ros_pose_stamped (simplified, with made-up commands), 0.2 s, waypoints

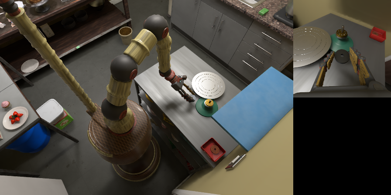R 519 -198 83, 16 -78 -60, -93 -32 17, 56. Base. Camera -89 -377 1146, 32 35 -88, 66 -75 -6
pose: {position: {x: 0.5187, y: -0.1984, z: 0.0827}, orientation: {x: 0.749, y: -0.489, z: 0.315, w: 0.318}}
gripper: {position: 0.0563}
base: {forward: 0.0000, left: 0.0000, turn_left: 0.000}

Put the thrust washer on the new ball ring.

pose: {position: {x: 0.5246, y: -0.2186, z: 0.1336}, orientation: {x: 0.744, y: -0.490, z: 0.318, w: 0.323}}
gripper: {position: 0.0464}
base: {forward: 0.0000, left: -0.0004, turn_left: 0.001}
